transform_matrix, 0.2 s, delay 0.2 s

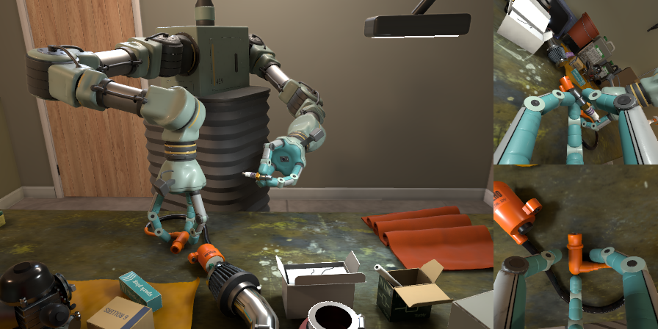R 376 -533 882, 5 -13 -99, -99 13 -7, 45, tips 0 -31 147, 27 15 146, -26 15 147. L 488 -399 973, 8 -98 -17, -15 -18 97, 7, tips 0 18 146, 8 -5 143, -5 -5 144. Camera 846 -996 1240, -53 78 -32, 83 55 -2
right matrix: -0.142 -0.989 0.051 0.376 -0.982 0.134 -0.134 -0.533 0.125 -0.069 -0.990 0.882; gripper: 0.045; thumb: 0.000 -0.031 0.147; index: 0.027 0.015 0.146; middle: -0.026 0.015 0.147
left matrix: 0.986 -0.145 0.083 0.488 0.056 -0.184 -0.981 -0.399 0.158 0.972 -0.173 0.973; gripper: 0.007; thumb: 0.000 0.018 0.146; index: 0.008 -0.005 0.143; middle: -0.005 -0.005 0.144

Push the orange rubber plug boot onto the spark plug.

right matrix: -0.133 -0.990 0.052 0.375 -0.983 0.125 -0.131 -0.533 0.124 -0.068 -0.990 0.877
left gripper: 0.000; thumb: -0.001 -0.005 0.132; index: 0.002 0.004 0.138; middle: 0.007 0.014 0.131
